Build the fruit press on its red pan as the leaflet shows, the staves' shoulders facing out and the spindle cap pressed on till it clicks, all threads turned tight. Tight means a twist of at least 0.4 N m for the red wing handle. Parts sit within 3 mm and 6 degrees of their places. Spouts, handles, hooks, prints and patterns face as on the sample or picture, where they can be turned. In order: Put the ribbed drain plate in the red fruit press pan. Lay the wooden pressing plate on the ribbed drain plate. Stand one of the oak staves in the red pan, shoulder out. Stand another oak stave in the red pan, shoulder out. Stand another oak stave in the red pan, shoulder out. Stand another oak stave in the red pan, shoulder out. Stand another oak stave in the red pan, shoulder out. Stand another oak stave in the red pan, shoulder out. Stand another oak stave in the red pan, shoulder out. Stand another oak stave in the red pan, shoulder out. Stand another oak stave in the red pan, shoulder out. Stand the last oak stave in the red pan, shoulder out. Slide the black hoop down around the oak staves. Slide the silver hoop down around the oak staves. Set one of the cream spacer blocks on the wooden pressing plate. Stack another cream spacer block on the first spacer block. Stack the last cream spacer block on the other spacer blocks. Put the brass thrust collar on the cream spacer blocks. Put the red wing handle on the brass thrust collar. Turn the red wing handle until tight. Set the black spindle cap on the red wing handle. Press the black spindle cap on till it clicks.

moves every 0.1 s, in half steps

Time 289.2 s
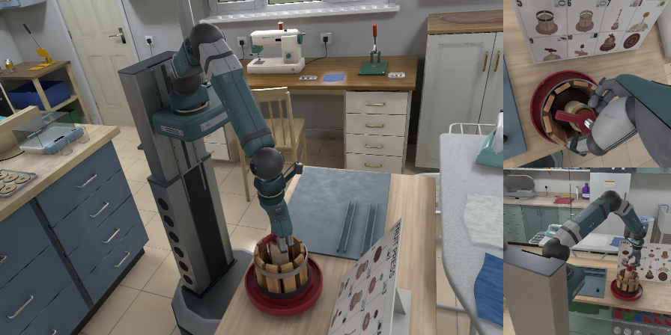C532 R494671444485579559519561423043t515517625i523572600m505578605e462556495

R500438500500494500500t500504500
R500438500500494500500
R500442500500494500500t500502499
R500452500501496501500
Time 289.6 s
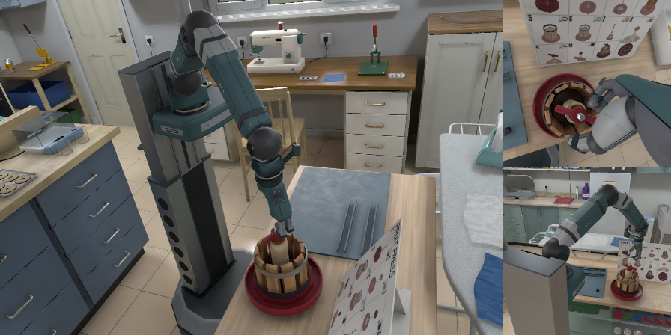C532 R494658444482579558523561424039t515521625i523572600m505578605e460549499

R499472501501498501500
hold
hold
R501500499500500500500
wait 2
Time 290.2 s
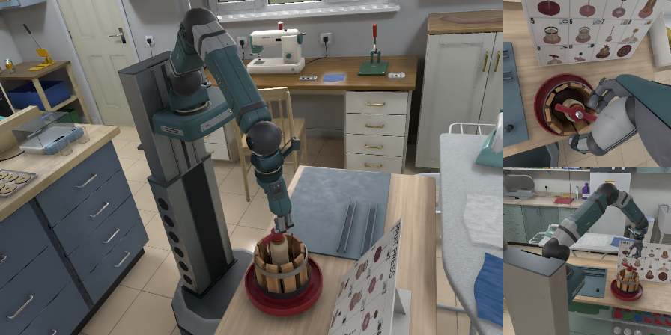C532 R494656444482579558523561424039t515521624i523572600m505578605e459548500

Rt500499500i500501503
Rt500492501i499506514m500493497
Rt500481502i496519523m500479489
Rt500473500i495529519m501472479
Rt500475498i494524508m502474477
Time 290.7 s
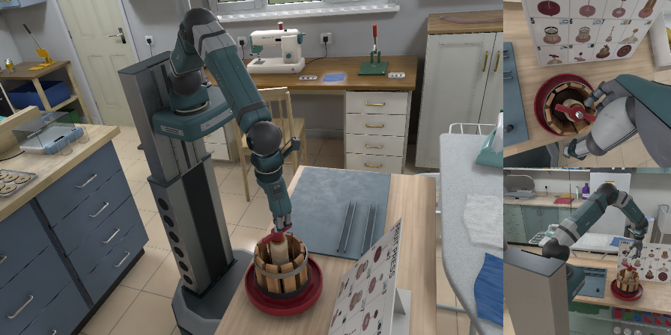C532 R494656444482579558523561424057t515503626i520593624m505558594e459548500

Rm501486485
Ri497504499m501496492
Rm500498494
hold
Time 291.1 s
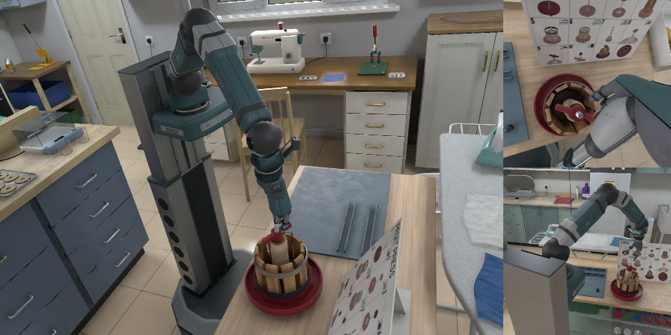C532 R494656444482579558523561424072t515489623i516606624m506545578e459548500

R500500503t500505501i500496501
R506504520494494497500t500516501i500488502
R512510544484488493500t500516501i500488501
R519518576475482486500t500512500i500486500
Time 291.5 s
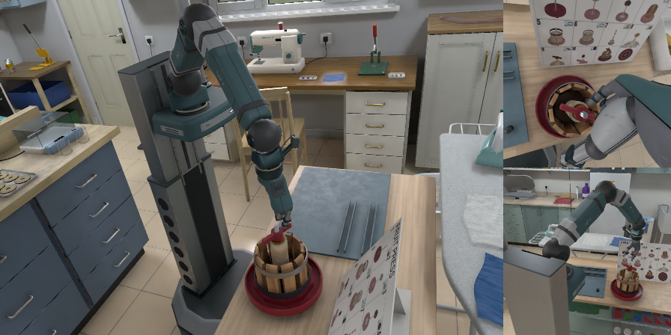C532 R494656446482581555526558423057t515499625i515597625m506543574e459544504

R524526603465476481500t500512500i500488500
R521550606465474481500t500514500i500487500
R514578593469478483500t500513500i500487500
R508602576475482486500t500511500i500488500
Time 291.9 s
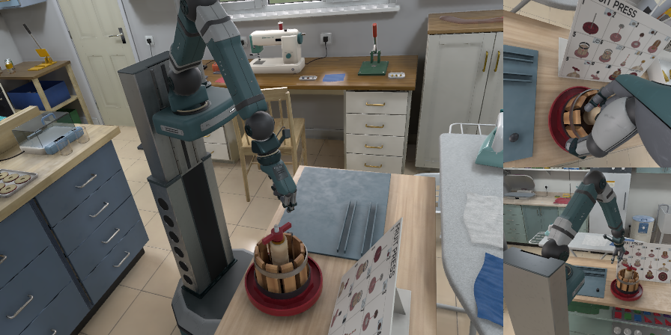C532 R499668468486595529548532418030t515516624i515579625m506543574e461536514

R507614564479484487500t500502500i500495500
R504616558482486487500t501511498i501488498m500500498
R503616557482488487500t500502500i500496500m500501500
R498614555482488487500t500503500
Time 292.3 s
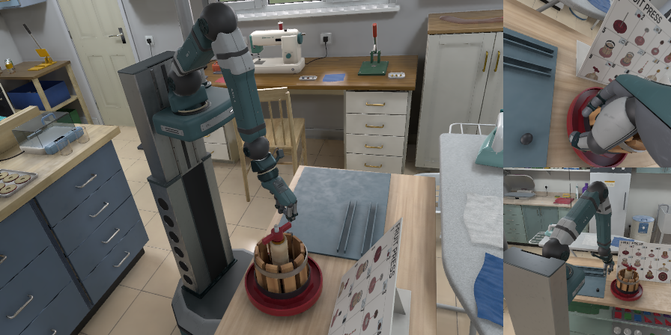C532 R499693480493599514559515421015t516525624i516568624m506543573e472550507

R497610554482488487500t501509498i501491498m501500500
R498588544484490490500t499500500i499500500m500500501
R498564533489492491500t499498501
R498534518t499495501
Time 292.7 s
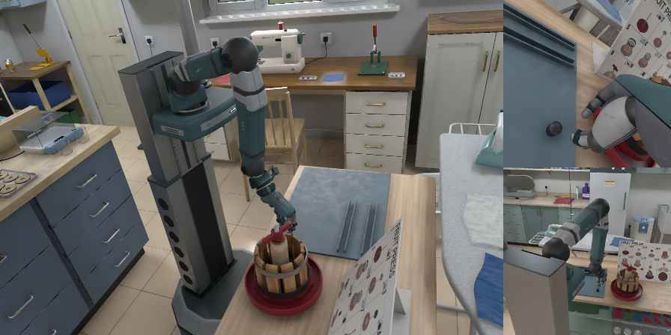C532 R499712489499600502566502425014t515526624i515567625m506544574e482571501

R500512506
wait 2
R500500500
R500500500
R503504503500498500500
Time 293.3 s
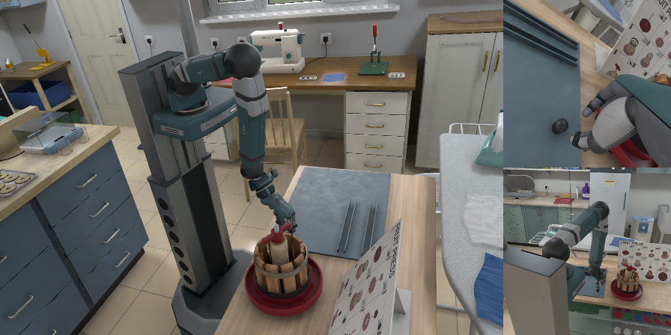C532 R499714490500600502566501425017t515524624i515569625m506544575e483573501

R508516511497494500500
R514528517497492500500
R514532517497492500500
R510530513497494500500
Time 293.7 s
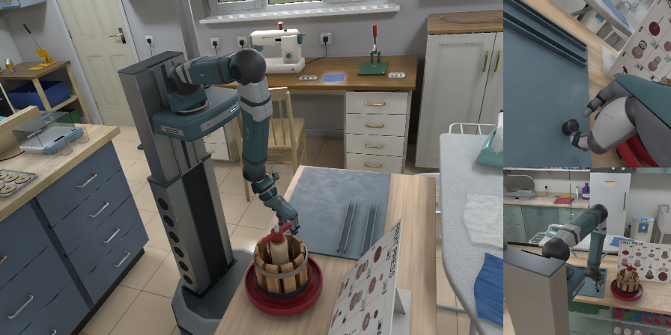C532 R501719493500600500570500428017t515524624i515569625m506544575e486578502

R504524507
R500518503
R501508501500500500500
hold
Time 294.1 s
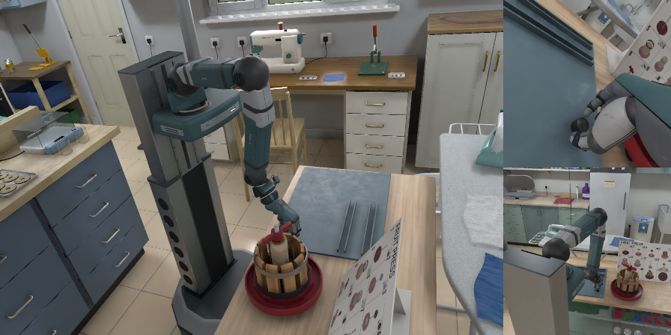C532 R502723494500600500571500429017t515524624i515569625m506544575e488583502

hold
hold
Rt500505500i500496500
hold
Ri500496500
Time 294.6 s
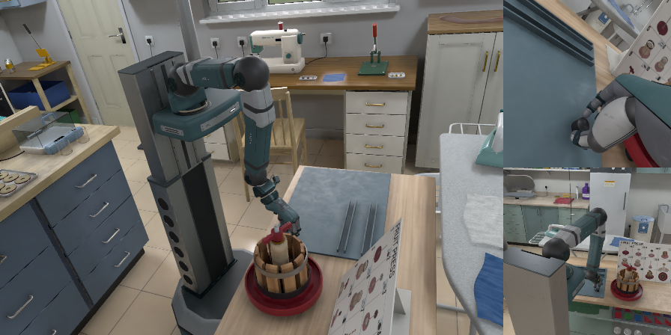C532 R502723494500600500571500429013t515528624i515566625m506544575e488583502

Rt500504500i500496500
Rt500504500i500496500
Ri500495500
Rt501503499i501496499m500500499
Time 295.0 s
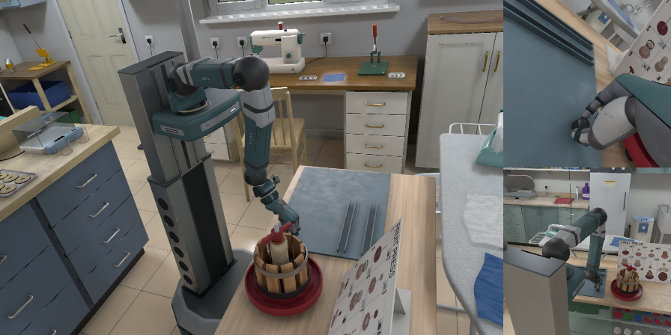C532 R502722494500600500571500429009t515530625i515564626m506544575e488583502

Rt501509497i502490497m500500497
Rt501515495i502485495
Ri502486495m500500497
Rt501515496i502485495m500500497
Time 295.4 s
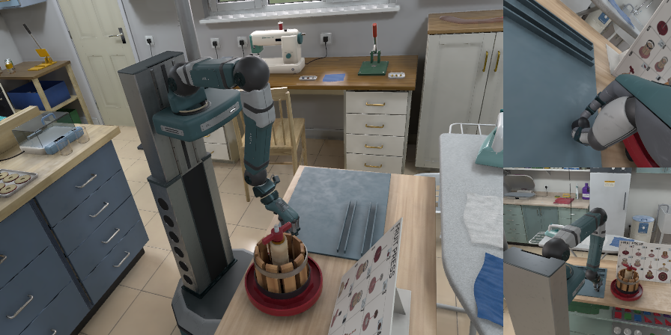C532 R502723494500600500571500429007t515531624i515562625m506544572e488583502

Rm500500497
Rm500500497
Rm500500497
hold
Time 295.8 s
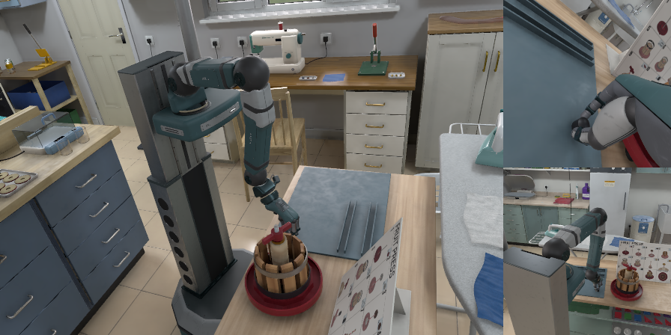C532 R502723494500600500571500429007t515531624i515562625m506544568e488583502

R500488497m500500497
R500462492
R500434480500504500500m500500497
R500408460500508500500
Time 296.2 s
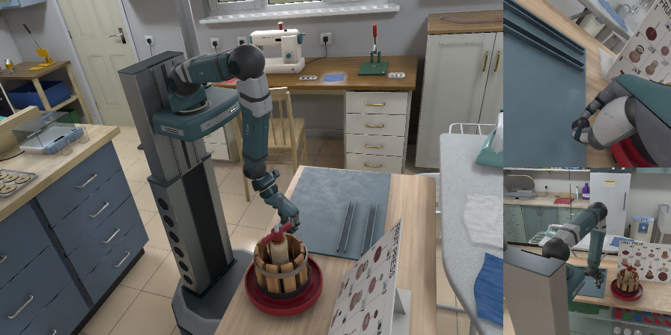C532 R502715492500600500570500429007t515531624i515562625m506544565e486575503

R500392441500512500500
R499386431500512500500t501515495m500501499
R496384428500512500500
R492384426501514501500
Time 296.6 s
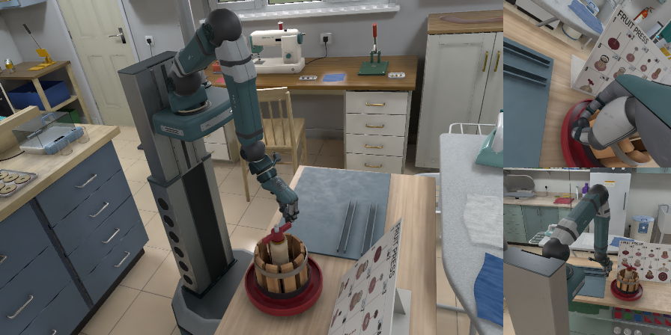C532 R502688476500600500562500422007t515531624i515562625m506545563e473551507

R488388425501514501500
R486394426500512500500
R486410432500512500500
R485430433500512500500
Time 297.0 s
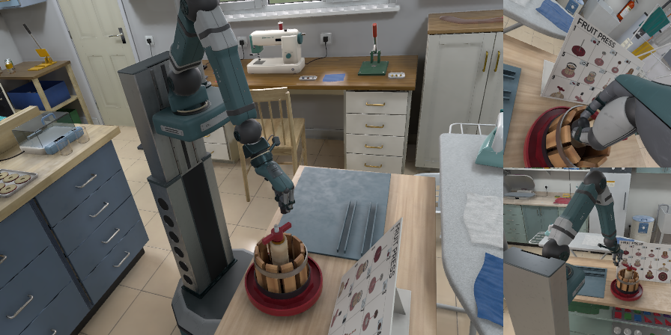C532 R499667461500600500555500416007t515531624i515562625m506545563e460535514

R481448432500510500500
R476458428499512501500
R474472428500512500500
R475496438500510500500
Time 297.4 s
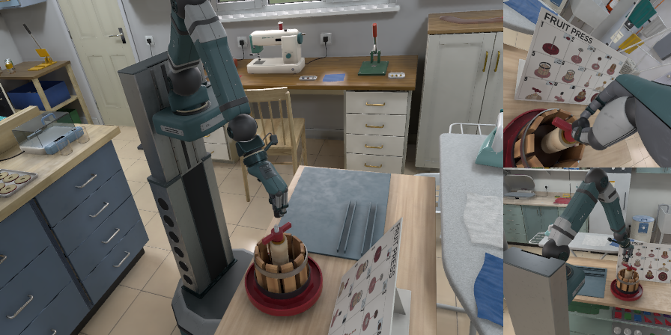C532 R495659446500600500547500412007t515531624i515562625m506545563e455533514

R480514455500508500500
R489512477
hold
hold
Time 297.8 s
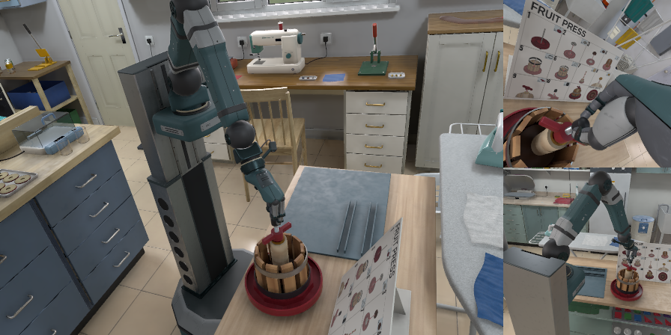C532 R493661442500600501545500411007t515531624i515562625m506545563e454535510

R500500500
R500502500497500500500
R500506500496498499500
R500510503496498499500
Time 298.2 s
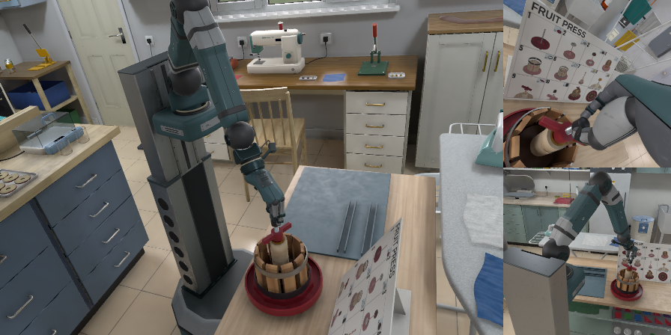C532 R493662442500600498546498411007t515531624i515562625m506545563e454536510

R500512503
R500514500
R500514500
R500512500
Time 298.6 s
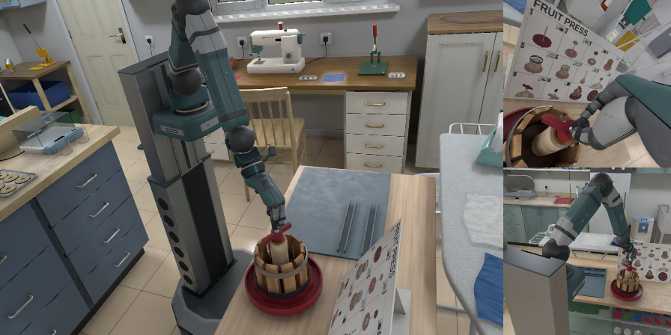C532 R493665443501600498546498411007t515531624i515562625m506545563e455537508

R500512500
R500510500
hold
hold
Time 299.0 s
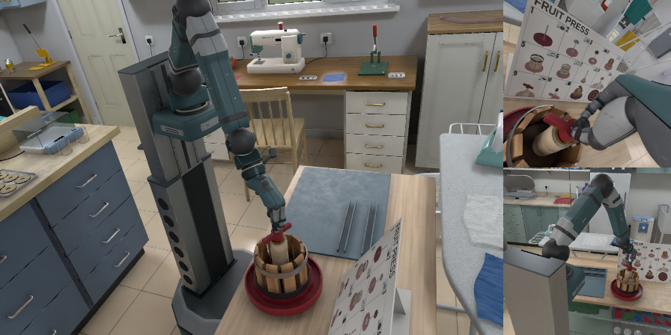C532 R493666443501600498546498411007t515532624i515562625m506545563e456538508

Rt500509498i501491498
Rt500501500i500498500
Rt500498500i500502500
Rt500496500i500503500
Ri500503500
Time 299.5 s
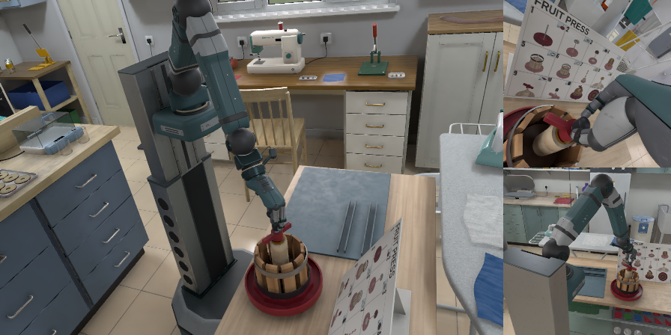C532 R493666443501600498546498411012t515528624i515565626m506545563e456538507

hold
R500500500i500502500m500498503
Rt500499500m500499504
Rm500499508
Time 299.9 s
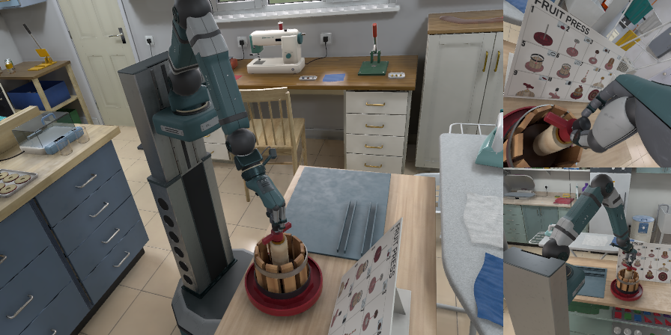C532 R493667443501600498546498411014t515527624i515567626m506544566e456539507

Rt500499500i500501500
Rt500499500
Rm500500502
Rm500500502
Rm500500502
Rm500500502
R500496500
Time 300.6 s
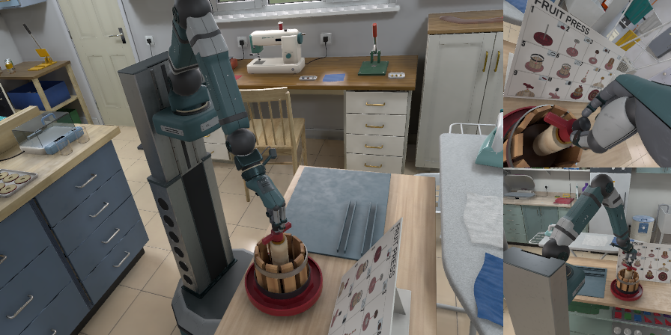C532 R493667443501600498546498411015t515526624i515568626m507543573e456539507

R500484500
R499474499
R497470500503502500500
R494476500504502501500
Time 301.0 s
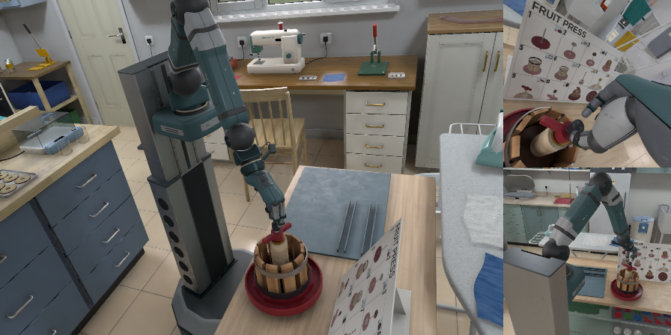C532 R493662442501600499545498411015t515526624i515568626m507543574e454536510

hold
hold
hold
Rt500504501i500494500
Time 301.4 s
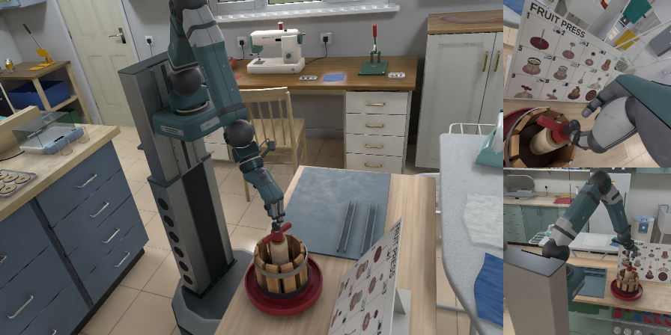C532 R492661442500600500545500411015t515526624i515568626m507543574e454535511

hold
Rt500505500i500494500
Rt500506500i500494500
Rt500506500i501494500
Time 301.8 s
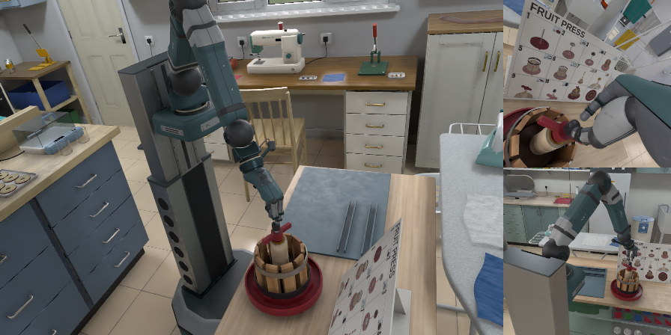C532 R492661442500600500545500411005t515532625i515560626m507543574e454535511

Rt500505500i501493500
Rt500506500i501493500
Rt500506499i501493499
Rt500506500
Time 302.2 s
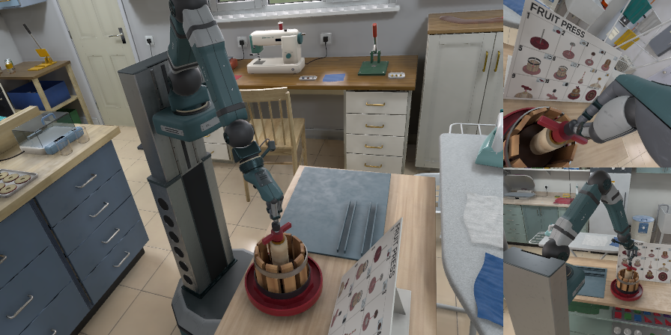C532 R492661442500600500545500411000t515539625i517552626m507543574e454535511

Rt500503499i500496499
Rt501509497i502490497m500500497
Rt500504498i501494498
Rm500500497
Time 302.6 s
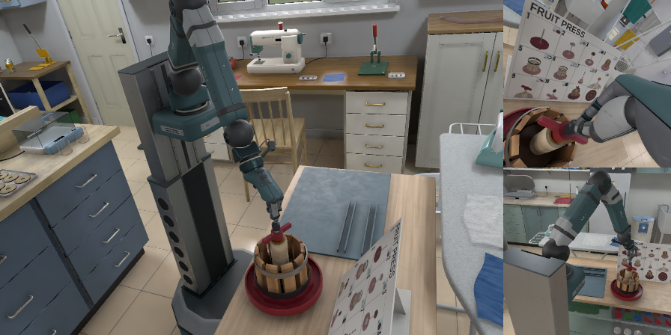C532 R492661442500600500545500411000t515539625i517549625m507543571e454535511

R500502500t500504499i500498499m500500497
R500508500t500505499i499500500m500500499
R500512500i500501500m500500501
R500514500t500504499i500501500
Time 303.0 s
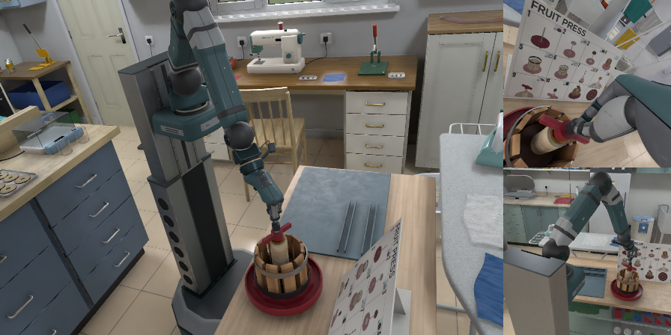C532 R492662442500600500545500411000t515539625i517550625m507543570e454536510

R500516500m500500502
R499520501t500506499i500499500
R497524503t501511497i501492497
R497532506t501511497i501493498
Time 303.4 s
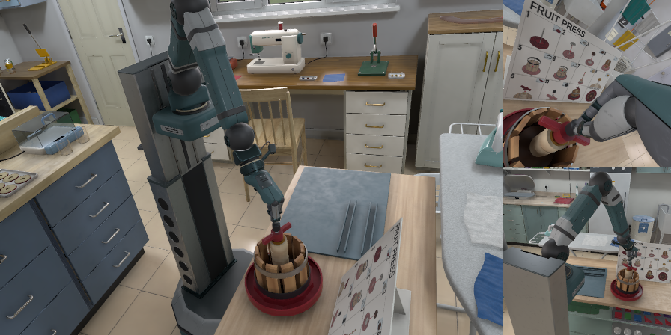C532 R493662442501600498545498411000t514538625i517549625m507543572e455536509

R497536506t501506499i500501500
Rt501505499
Rt501512496i501492497
Ri501493498
Rt501512497
R496530507t501505499i500503501
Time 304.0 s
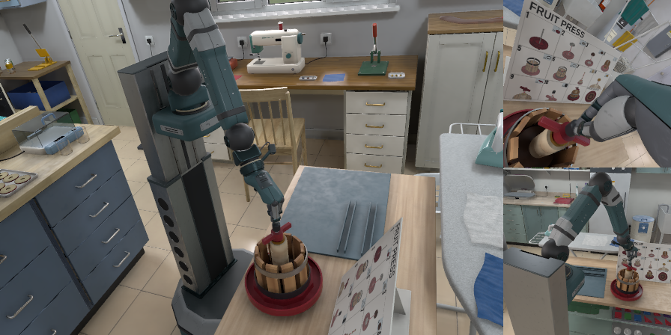C532 R493663442502600498545497411000t514538625i517548625m507543572e455537509

R496516507m500500501
R496500504t501508497i500498499
R497484503t502514495i502490496m500500499
R499468501t502514495i502488495
